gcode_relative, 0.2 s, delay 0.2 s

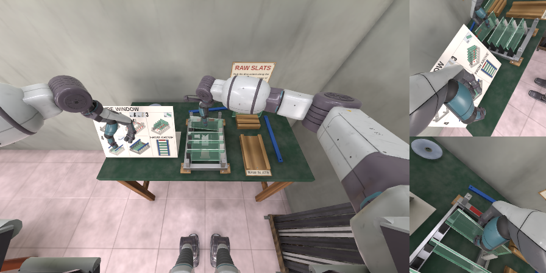R 659 -3 109, -39 -7 -92, 92 1 -39, 0, tips 20 49 153, 33 69 154, 9 69 153. L 445 365 226, -37 20 -91, -79 44 42, 40, tips 21 -28 153, 34 -88 154, 9 -88 154. Base. Head 0 54. Camera 115 0 728, 58 0 -81, 0 -100 0

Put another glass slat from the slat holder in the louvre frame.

T2 G91 G1 X0.0 Y0.0 Z0.0 A0.0 B0.0 C0.0 S40.6
